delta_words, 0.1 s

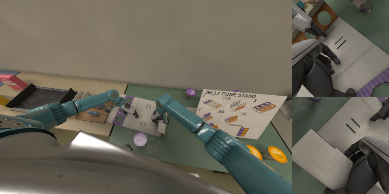R 107 629 255, 53 84 -15, -80 55 23, 44, tips 15 5 120, 16 85 125, 6 44 74. L -106 655 316, 2 100 1, -96 1 29, 41, tips 15 -8 118, 15 -85 119, 6 -43 74. Base. Head 19 53. Camera 666, 0 80 60, 100 0 0

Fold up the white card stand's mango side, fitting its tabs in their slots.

R right 21 up 18 near 6 tipaway 1 tipleft 5 close 2t500507504i500510501m500500500 L down 8 near 2 tipleft 1 close 1t501498499i500497501m500500500
